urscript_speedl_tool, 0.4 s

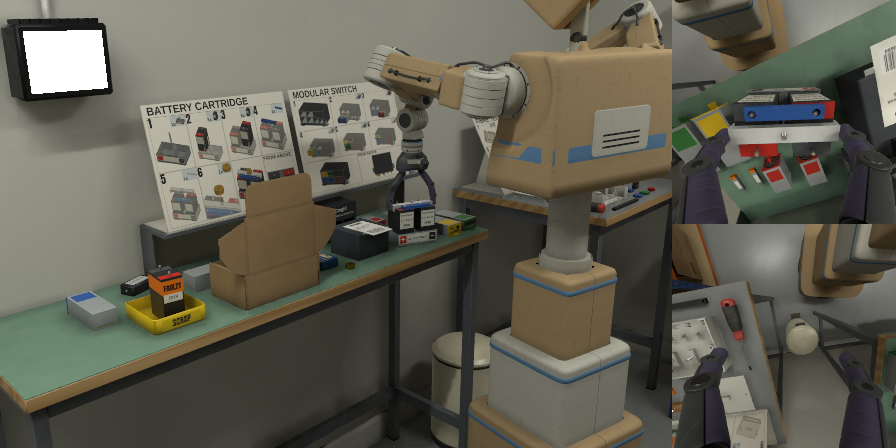R 704 425 2075, 0 100 0, -85 0 -52, 126, tips 0 -74 146, 0 74 147. L 203 489 1853, 0 100 0, -93 0 -38, 122, tips 0 70 146, 0 -69 147. Base. Camera 602, -1 28 96, 100 2 0

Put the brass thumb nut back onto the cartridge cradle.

speedl(in_tool([0.000, 0.000, 0.000, 0.00, 0.00, 0.00]), a=5) # right
rq_move(0) # right
set_thumb([0.000, 0.000, 0.000]) # right
set_index([0.000, 0.000, 0.000]) # right
speedl(in_tool([-0.002, -0.001, -0.052, 0.00, 0.00, -0.03]), a=5) # left
rq_move(0) # left
set_thumb([0.000, 0.009, -0.001]) # left
set_index([0.000, -0.009, -0.001]) # left
set_base([0.000, 0.000, 0.000])
